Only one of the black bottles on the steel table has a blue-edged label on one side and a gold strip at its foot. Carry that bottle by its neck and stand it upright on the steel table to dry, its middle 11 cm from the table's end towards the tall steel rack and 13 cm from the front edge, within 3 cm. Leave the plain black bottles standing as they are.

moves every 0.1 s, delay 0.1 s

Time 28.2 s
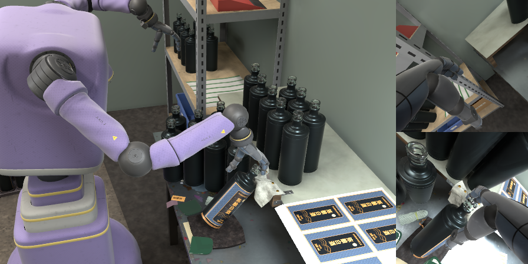C532 R536698519468594492592533522082t518507607i526609594m507609594e461664491 L470670687500600501403500477083t517511604i526408607m507408607e383634729

Ri500481506
hold
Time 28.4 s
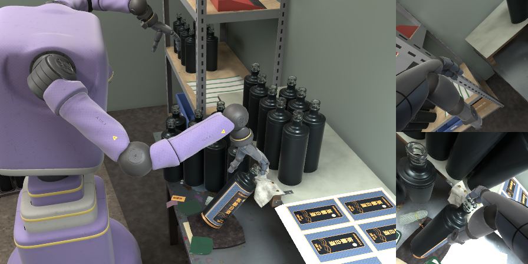C532 R536698519468594492592533522082t518510608i526608594m507608594e461664491 L470670687500600501403500477083t517511604i526408607m507408607e382634729

Rt500501500
R492503499
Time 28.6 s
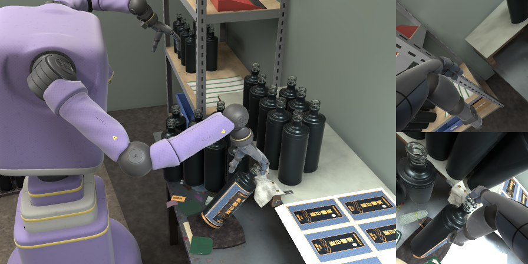C532 R536698519468594492592533522081t518511608i526608594m507608594e461664491 L470670687500600501403500477083t517511604i526408607m507408607e382634729

hold
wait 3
Rt501500500
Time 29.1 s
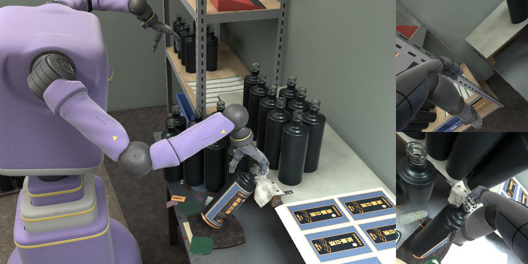C532 R536698519468594492592533522080t519512608i526608594m507608594e461664491 L470670687500600501403500477083t517511604i526408607m507408607e382634729

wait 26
R490502499
R488500498
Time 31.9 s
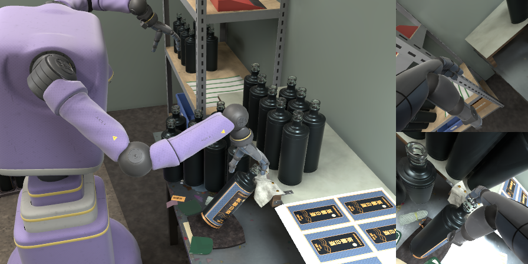C532 R536698519468594492592533522080t519512608i526608594m507608594e461664491 L470670687500600501403500477083t517511604i526408607m507408607e382634729

R487500498t500501500i500479507m500490505
R488500498t499507499i500477508m500488507
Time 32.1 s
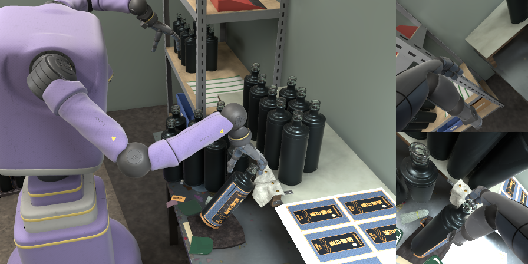C532 R534698519467594492591534522073t519512608i526601597m507601597e460664490 L470670687500600501403500477083t517511604i526408607m507408607e382634729

R494497500t499509498i500481505m500493504
R496497500t499509498i500483504m500496503
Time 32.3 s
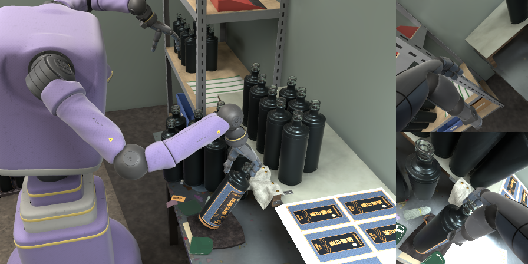C532 R532697518466594492591535522057t518517607i526590602m507590602e459665488 L470670687500600501403500477083t517511604i526408607m507408607e383634729

R496498501t500512498i500473503m500486505
R497499501t501522492i500468500m500480503
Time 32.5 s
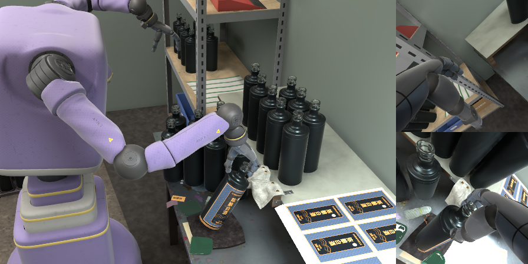C532 R531697518466594492591535522049t518521606i526586603m507586603e459665488 L470670687500600501403500477083t517511604i526408607m507408607e383634729

Rt502522490i500468497m500480501
Rt502522488i500470493m500481498
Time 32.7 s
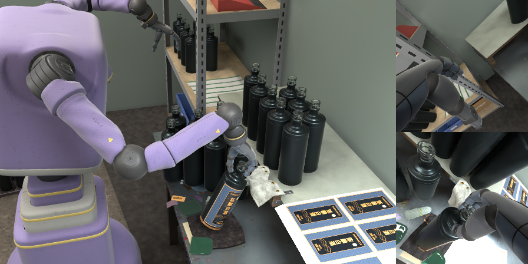C532 R532697518467594492591534522021t519534603i526571606m507571606e459665488 L470670687500600501403500477083t517511604i526408607m507408607e383634729

Rt501517491i500473492m500483497
Rt501519491
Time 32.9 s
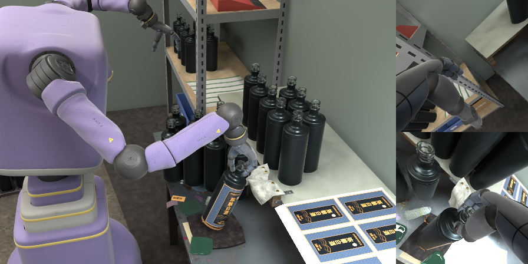C532 R532697518467594492591534522020t519532602i526568606m507568606e459665488 L470670687500600501403500477083t517511604i526408607m507408607e383634729

Ri500476493m500487498
Rt501522489
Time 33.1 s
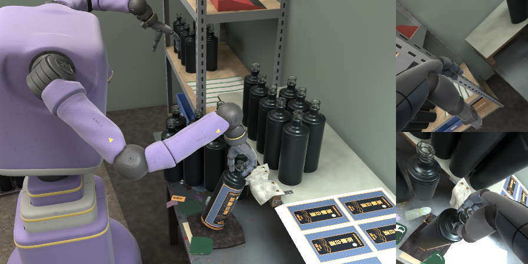C532 R532697518467594492591534522020t519531603i526567606m507567606e459665488 L470670687500600501403500477083t517511604i526408607m507408607e383634729

hold
hold
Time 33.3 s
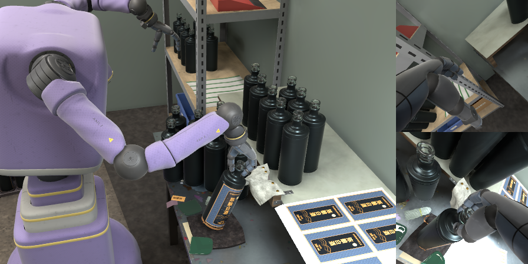C532 R532697518467594492591534522020t519531603i526567606m507567606e459665488 L470670687500600501403500477083t517511604i526408607m507408607e383634729

hold
R495501500500500498500
